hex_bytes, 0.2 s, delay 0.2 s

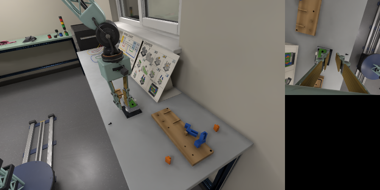R -139 450 570, 0 100 0, -84 0 -54, 30. Base. Camera 557, -5 58 81, 100 8 0

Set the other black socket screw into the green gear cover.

8228888458127FFB31D48800800800
